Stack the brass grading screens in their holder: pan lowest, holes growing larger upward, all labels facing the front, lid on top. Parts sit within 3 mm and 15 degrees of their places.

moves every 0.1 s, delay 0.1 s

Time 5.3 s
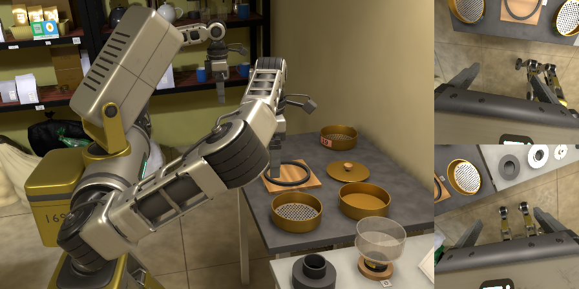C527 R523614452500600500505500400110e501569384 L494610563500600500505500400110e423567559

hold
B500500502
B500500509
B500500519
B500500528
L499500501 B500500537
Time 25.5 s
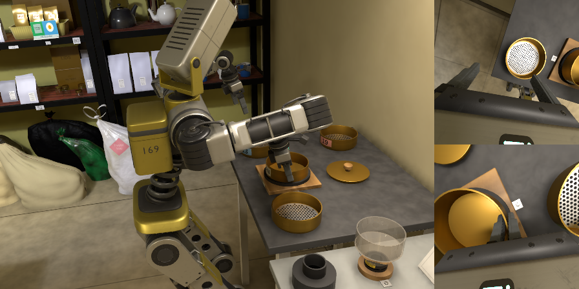C527 R551681542528596498493500400024e553596481 L514649632526596508529500404110e435623644

hold
R497491500 L502508501500500500480
R493475501 L506522502
R492466493500500501500 L509535503500500500460
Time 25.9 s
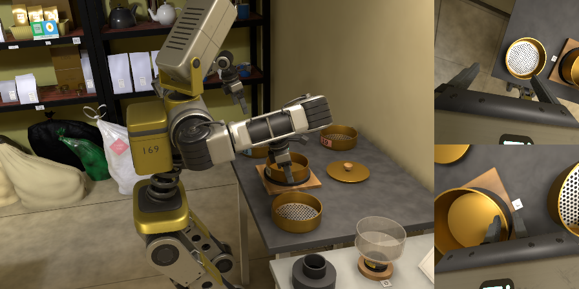C527 R551681542528596499493500400026e553595480 L515650632526596508529500404105e435623644

R495470477500498503500 L512544504500500500471
R499481461500496505503 L513546503500500500471
R502493450500494507500 L513545503
R503500444499494508504e495499437 L511540503500500499500
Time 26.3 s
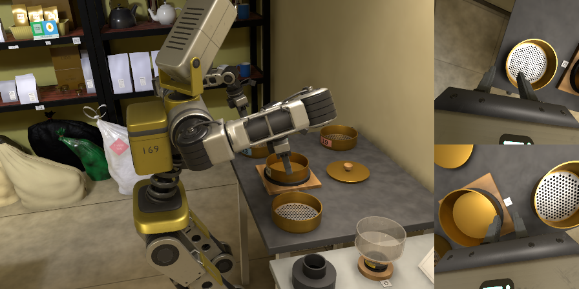C527 R549669533525597500496501400027e553588469 L519667634526596508529500404036e435623644

R503502442499494508500e489501437 L510534503e509494504
R503502443499494508500e483503437 L508527502e510494504
R503502443499494508500e477505437 L506521502
R503502443499494508503 L503514501500500500464
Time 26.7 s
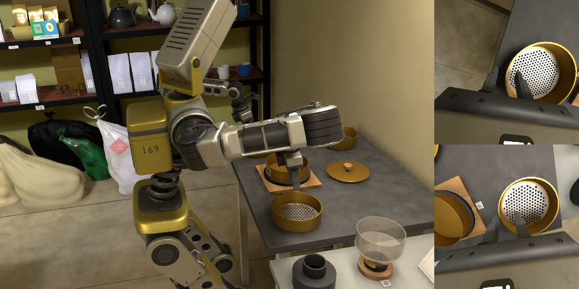C527 R550669509513599501506500400031e548588441 L524682635526596508529500404036e439620646

R503501444499494508500 L501506501
R503501452499495507500 L501501500
R502501466499496505500
R502501480
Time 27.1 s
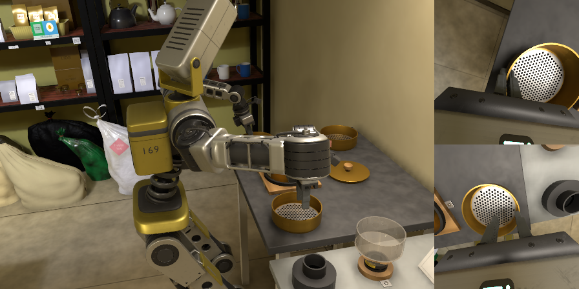C527 R551669486502600502514501401034e536593418 L524686635526596508529500404004e441618647

hold
R501500498
hold
R500500500
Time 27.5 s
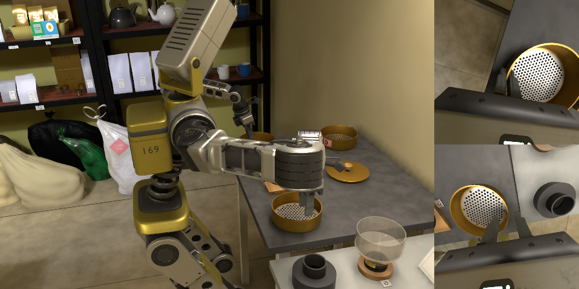C527 R551670481500600501516501401034e532594414 L524686635526596508529500404004e441618647

L501492499
L502477497500501500500
L508464488500504500500
L514460476499507500500
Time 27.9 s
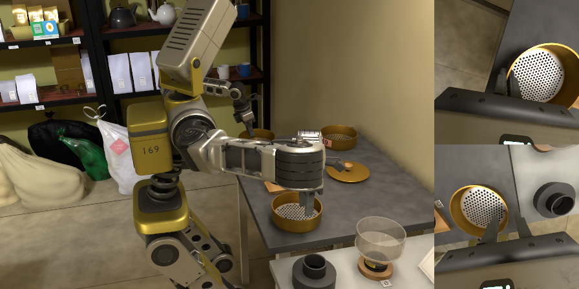C527 R551670481500600501516501401034e532594414 L525680634526596508527500404004e441618647

L519462467499509499500
L522466462499511499500
L524474458499512500500
L526484455499514500500
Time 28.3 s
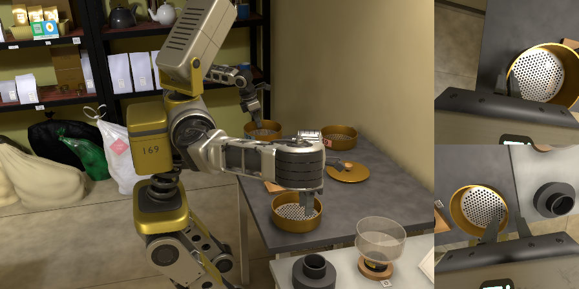C527 R551670481500600501516501401034e532594414 L533665620527596504513500401004e451606650

L527492453499515500500e552458489
L528497452499515499500e552468485
L528499451499515499500e553475480
L528500451499515500500
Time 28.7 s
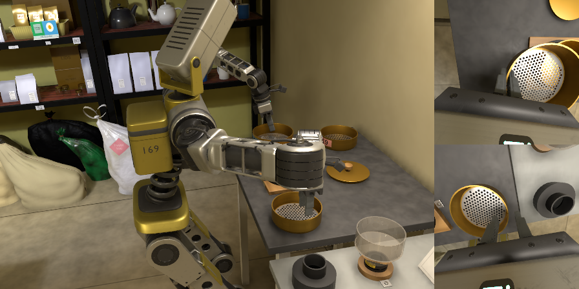C527 R551670481500600501516501401034e532594414 L545662601527596499492501400004e474586645

L527500452498515500500
L526501455498516499500
L521505464498513499500
L513510478
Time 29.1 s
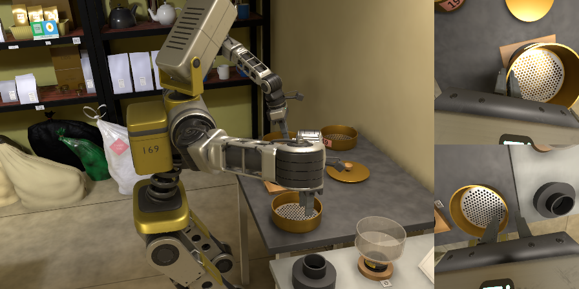C527 R551670481500600501516501401034e532594414 L555663581526596492470500404004e494579634

L506509490499502500500
L502504497
L501500499
hold
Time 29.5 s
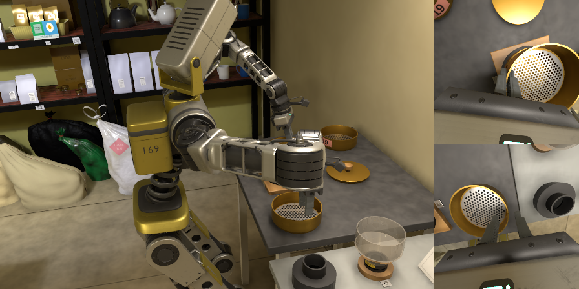C527 R551670481500600501516501401034e532594414 L558666577526596491467500406004e501580630

hold
L499505500498499500500
L499510501
L499512501
L499510500
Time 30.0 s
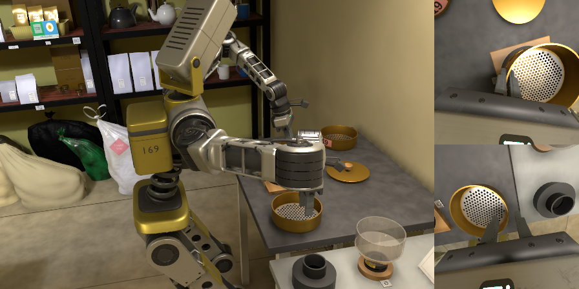C527 R551670481500600501516501401034e532594414 L558667577526596490468499405004e501581630

hold
L500501500
hold
hold
hold
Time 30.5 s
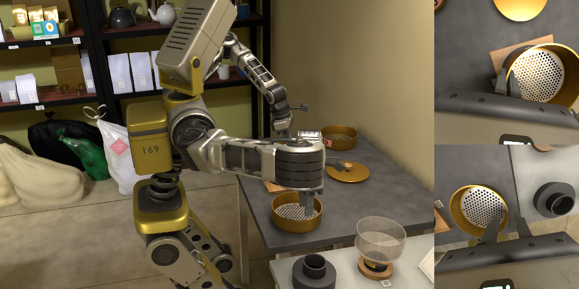C527 R551670481500600501516501401034e532594414 L558671577526596490468499405004e502582630

L500501500500500500522
hold
hold
hold
L499498500
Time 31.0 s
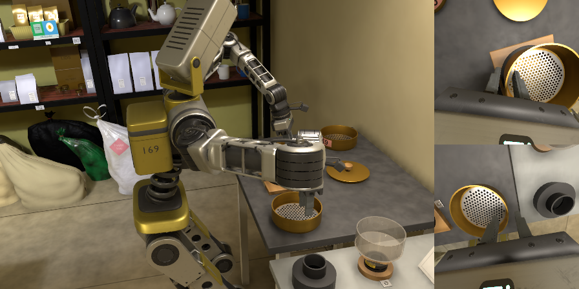C527 R551670481500600501516501401034e532594414 L558671577526596490468499405026e502582630

L496486501e491497505
L493474504e483493509
L491468512
L492471522
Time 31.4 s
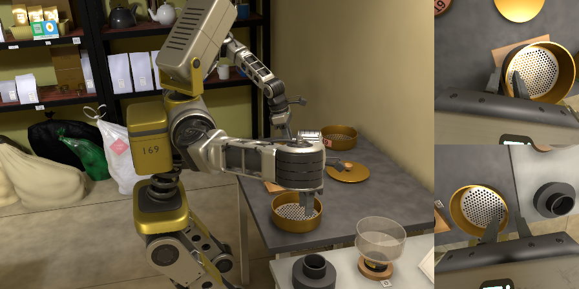C527 R551670481500600501516501401034e532594414 L556664579526596490468499405026e499581632

L492482535
L492493544
L492498549500499500500
L492498549
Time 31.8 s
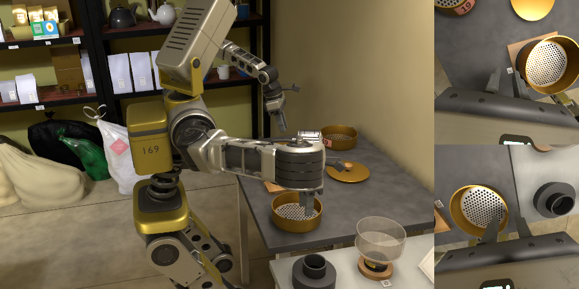C527 R551670481500600501516501401034e532594414 L552657594526596490468499405026e485581640

L492499547
L493499543501500500500
L495499533e481515507
L497499521
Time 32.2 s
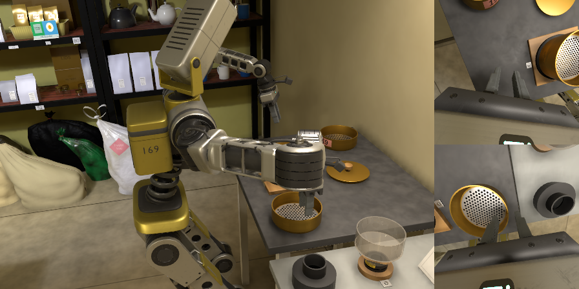C527 R551670481500600501516501401034e532594414 L549656611527596490468499405026e470589646

L499500510
L500500503
hold
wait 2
L500499502500499500500
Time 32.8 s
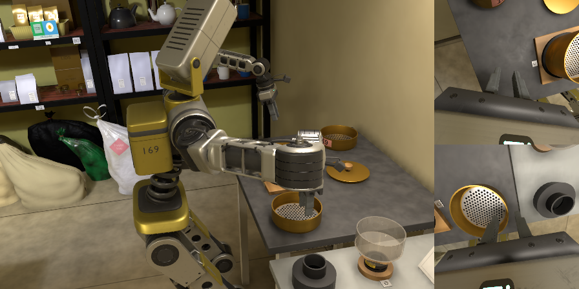C527 R551670481500600501516501401034e532594414 L548656617526596491469499405026e467591648

L500498505500496500500
L500497509499493500500
L499497513498491500500
L499496517498489500500
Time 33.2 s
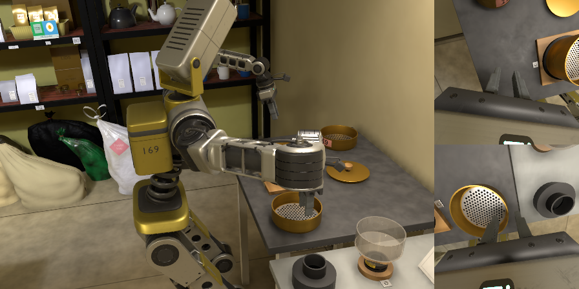C527 R551670481500600501516501401034e532594414 L548655619527596492474499404026e466592648

L498495520497487499500e490502501
L498495522497484499500e488501501
L496495525496481499500e485506502
L495495526494480499500e485509502
